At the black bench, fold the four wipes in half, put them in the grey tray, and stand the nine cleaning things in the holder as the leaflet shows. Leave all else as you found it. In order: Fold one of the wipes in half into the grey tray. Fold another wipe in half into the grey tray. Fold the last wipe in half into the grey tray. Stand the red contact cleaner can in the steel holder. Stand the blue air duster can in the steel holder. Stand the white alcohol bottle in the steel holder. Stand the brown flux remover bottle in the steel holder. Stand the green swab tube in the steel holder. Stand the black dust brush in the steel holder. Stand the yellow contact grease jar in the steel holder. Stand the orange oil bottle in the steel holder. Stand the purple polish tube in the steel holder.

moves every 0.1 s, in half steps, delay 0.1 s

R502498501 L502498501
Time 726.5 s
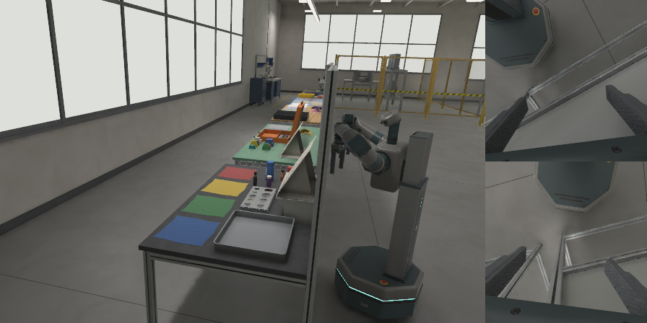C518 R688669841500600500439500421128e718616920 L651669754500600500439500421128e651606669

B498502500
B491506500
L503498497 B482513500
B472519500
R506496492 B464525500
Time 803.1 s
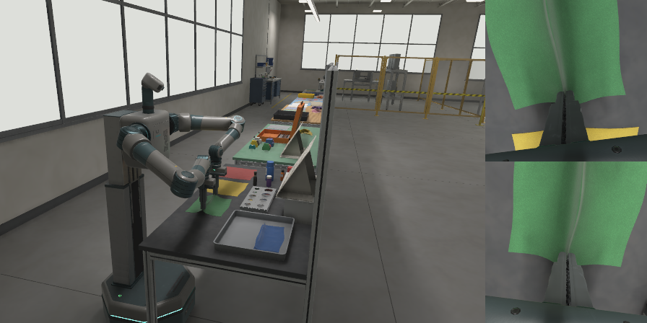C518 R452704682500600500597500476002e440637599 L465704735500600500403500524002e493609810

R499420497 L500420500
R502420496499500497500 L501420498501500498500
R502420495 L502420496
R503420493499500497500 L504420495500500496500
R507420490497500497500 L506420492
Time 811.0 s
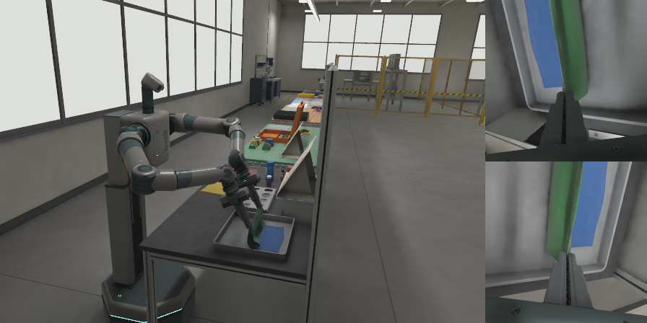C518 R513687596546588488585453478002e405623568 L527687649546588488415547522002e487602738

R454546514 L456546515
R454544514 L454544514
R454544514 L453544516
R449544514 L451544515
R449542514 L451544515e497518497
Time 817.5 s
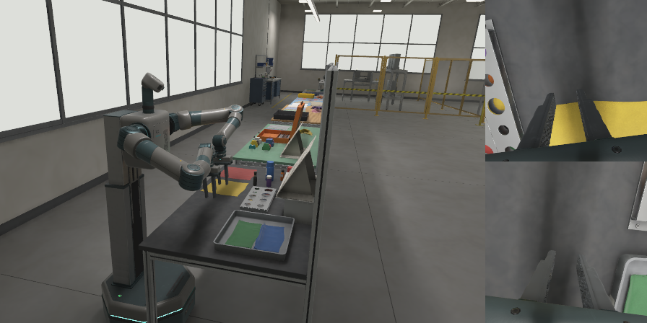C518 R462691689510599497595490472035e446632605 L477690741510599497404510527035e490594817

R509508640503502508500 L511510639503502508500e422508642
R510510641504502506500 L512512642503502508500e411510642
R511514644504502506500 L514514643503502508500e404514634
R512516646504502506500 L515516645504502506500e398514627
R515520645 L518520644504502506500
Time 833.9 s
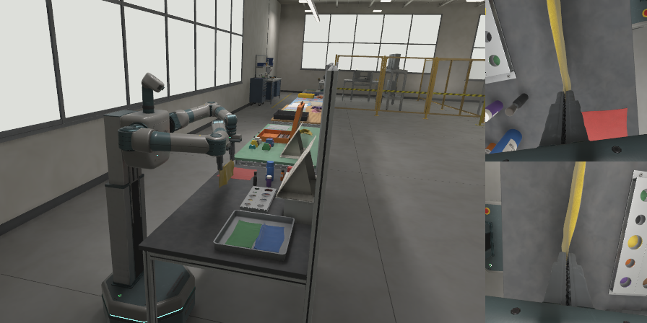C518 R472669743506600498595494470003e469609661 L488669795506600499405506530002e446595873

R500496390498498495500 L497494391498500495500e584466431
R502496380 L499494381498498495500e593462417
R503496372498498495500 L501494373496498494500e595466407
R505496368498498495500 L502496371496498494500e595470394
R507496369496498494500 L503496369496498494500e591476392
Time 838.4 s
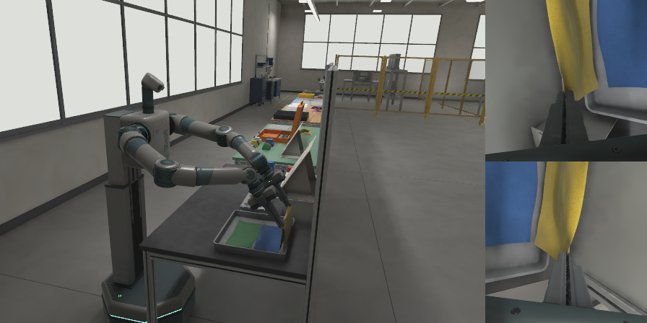C518 R549679586559579484576439480003e425619580 L563679638560579485424562520002e477610720

L498498505
hold
R498498504
R498498505
hold
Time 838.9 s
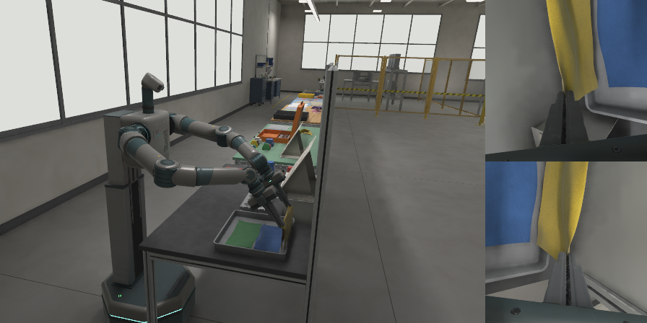C518 R549679586559579484576439480003e425619580 L563679638560579485424562520002e477611720

R498496505
hold
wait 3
R494502504501500498500 L492502507500502500500
R491506505503502499500 L487508509499504502500
R484516506 L482516511
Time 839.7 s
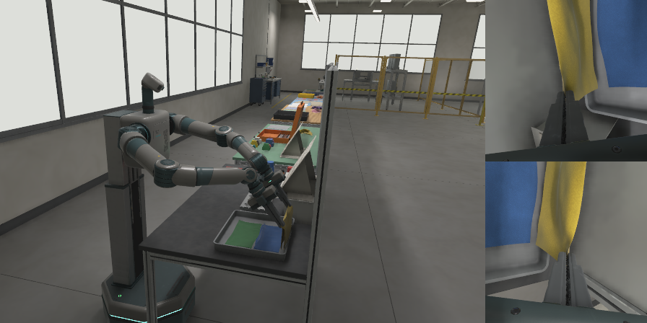C518 R549679586559579484576438480003e425619580 L563679638560579485424562520002e478611721

R479522508502500501500 L474524513499502502500
R471532511 L467532514501500503500
R466538513501498503500 L460538515501498503500
R463542514500498504500 L458542516500498504500
R460542515 L455544517
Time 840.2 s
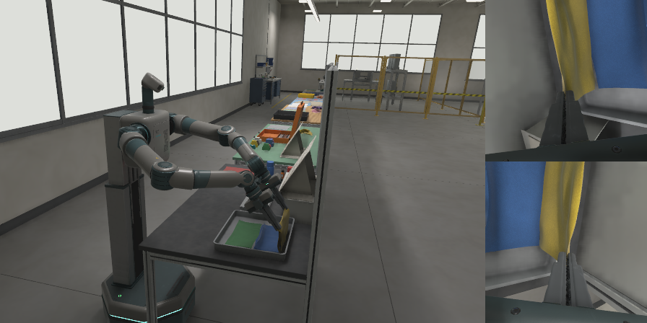C518 R545684588559579485576439479003e422621578 L559684640558580484423561521002e481611725

R458544514 L455542517
R457542513501500503500 L455542517501500503500
R456540515 L454540514501500503500
R454540514501500503500 L453540516
R454540514 L453540516501498503500
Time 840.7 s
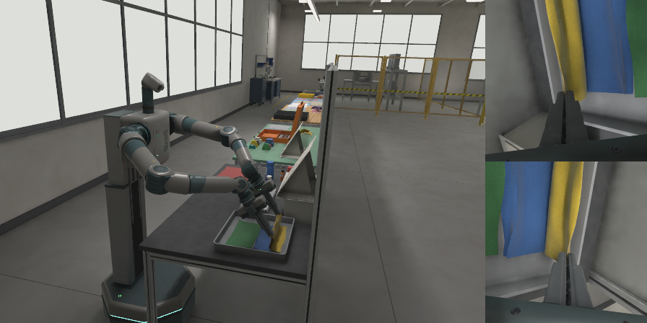C518 R537693590557581485578441479003e417625576 L551693643557581484422559521002e483613730

R453538516 L451538515
R452538513 L451538515501500503500
R452536513501500503500 L451536515
R455532512 L454534514
R459528512 L459528512
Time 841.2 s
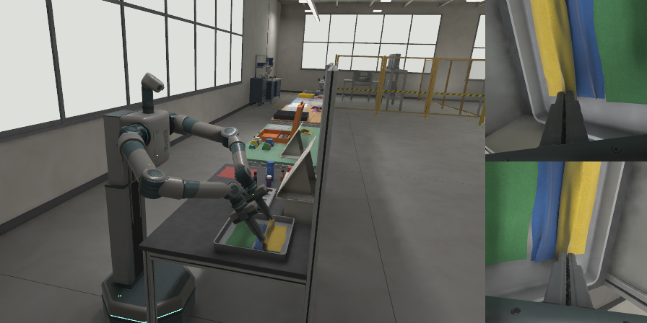C518 R528701592557581486578442479003e412628573 L542701645556582485421558521002e485615733

R467520509 L467522509
R476516509 L476514509
R484508506 L484508506
hold
hold
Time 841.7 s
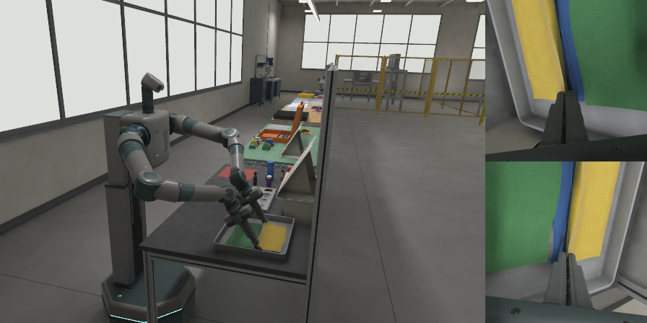C518 R522706594556582486579443479003e408630572 L536706647556582485421558521002e485616734

hold
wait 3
L498496505
hold
L499496506
hold
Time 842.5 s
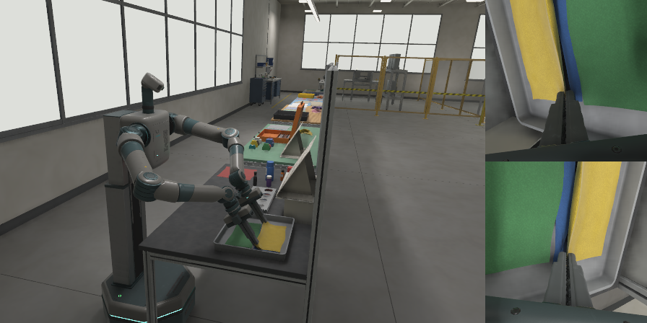C518 R522706594556582486579443479003e408630572 L535706647555582485421557521002e485616734

hold
hold
R504492502498498499518 L503494503500498500518
R506488501 L505490502500496500500
R504488502497498501500 L502488501e494494489
R497488503 L495488502
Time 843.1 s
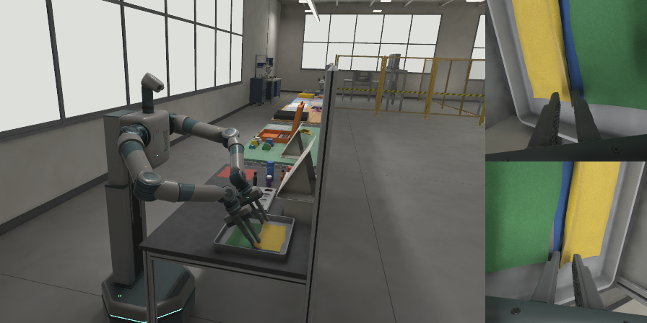C518 R523705594556582486579442480021e408630572 L536705647556582486421557520020e485616735

R487488505 L487488505
R481486507 L481486507
R477476507e489486491 L477478507
R474466508e487482490 L476466509
R472452509e484474486 L472452509
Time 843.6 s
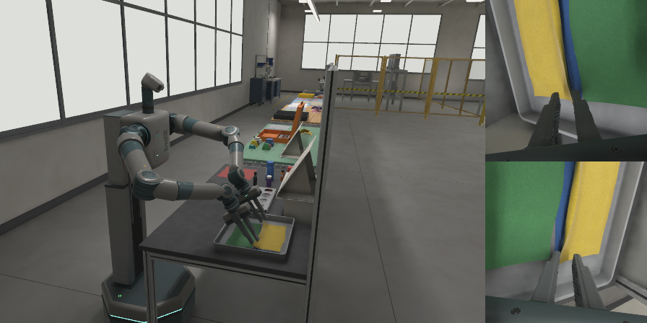C518 R520703594556582486579443480021e407629571 L533703648556582486421557520020e486613735

R469442510 L469440510
R465434510 L464436512
R461436513 L461436513
R469452510 L469454510
L480472506
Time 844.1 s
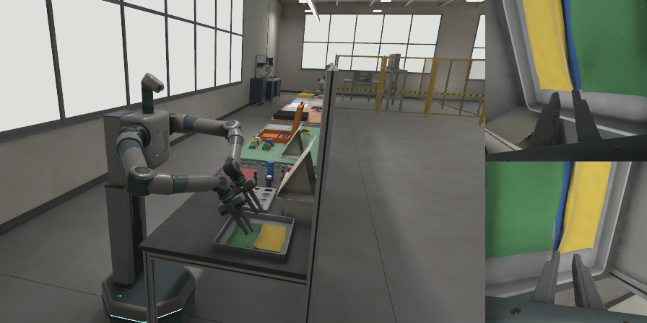C518 R514692596556582486579442480021e402623567 L527692649556582486421558520020e487605738

R491490505
hold
hold
hold
R487494509 L487496509499500502500
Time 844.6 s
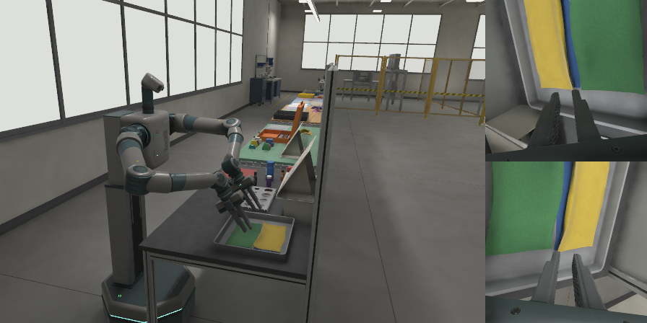C518 R512690596555582486580443480021e400622567 L526690650556582486420557520020e488603738

R475492517501500503503 L475494517500500504503
R458490529503500508500 L458492529502500510500
R444488540503500512500 L445490539503500512500
R427488555503500517500 L428490553503500517500
R415488567504500520504 L415490565504502520504
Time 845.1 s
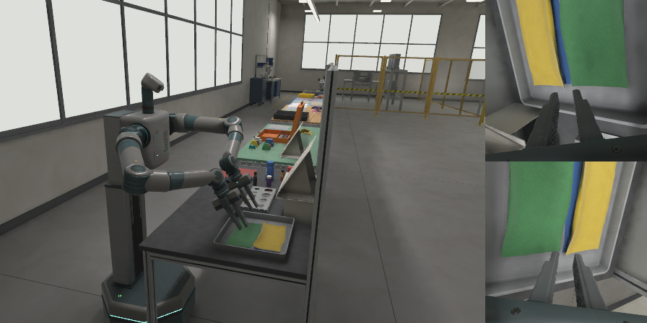C518 R506689600552584487582446479024e399621566 L520689654552585487418553520023e489601741

R401488582507500523500e503484499 L404488581507502523500e518472557
R395486595506502525500 L398486594508502526500e518470566
R395488606505502527500 L396488602508500526500e519472575
R399490610505500527503 L402490609508500526504e519482579
R411494613506500525500 L413494614507500523500e517488583
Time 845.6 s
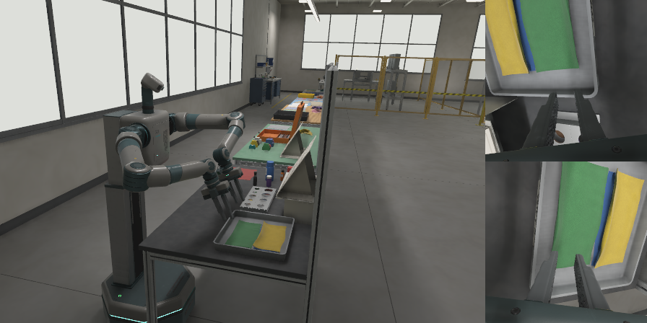C518 R487687617539591490588460477031e399619566 L501687670538592489411540523031e492595753

R423496616505500522500 L425496617507500523500e516488591
R433500623505500522500 L433500623506500520500e513492596
R441500629504500520503 L441500629506500520500e511492606
R447500636504500520500 L448502639507500519500
R452500643505500518500 L453502646505500518503
